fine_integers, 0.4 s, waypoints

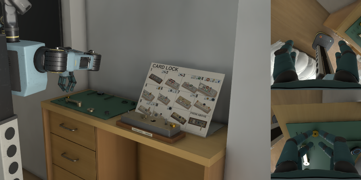R 475 40 65, 0 -1 -100, 97 -25 0, 14, tips 19 -15 131, 19 15 131, -19 15 131, -19 -15 131. L 299 302 256, 0 0 -100, 39 -92 0, 112, tips 19 66 131, 19 -66 131, -19 -66 131, -19 66 131. Base. Camera -1067 -1218 613, 85 44 -27, 46 -89 0
47474,4006,6474,24773,19231,-57,1353,1871,-1519,13090,1857,1454,13112,-1857,1473,13100,-1857,-1478,13109,29877,30184,25631,-30793,-6211,-32,11170,1857,6609,13105,1857,-6607,13105,-1857,-6607,13105,-1857,6612,13102,0,0,0

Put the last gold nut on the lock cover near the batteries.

47139,3691,2354,24767,19375,-37,1337,1871,-1503,13147,1857,1489,13123,-1857,1504,13110,-1857,-1508,13119,29882,30209,25622,-30791,-6216,-42,11170,1857,6610,13104,1857,-6607,13105,-1857,-6607,13105,-1857,6613,13102,3,-5,0
